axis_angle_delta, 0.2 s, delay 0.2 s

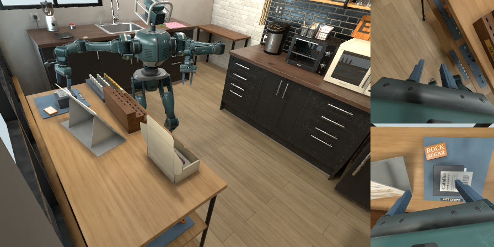R 250 -653 181, 11 -17 -98, -84 -54 0, 110. L 443 133 200, 37 -17 -91, -42 -91 0, 40. Base. Camera 1711 -416 875, -73 33 -60, 36 93 7

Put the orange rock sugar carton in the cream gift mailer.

right position: 1.8 -8.5 -4.0; rotation: 0.59 0.51 -0.63 1.9
left position: 0.0 0.0 0.0
base: 0.0 0.0 0.0
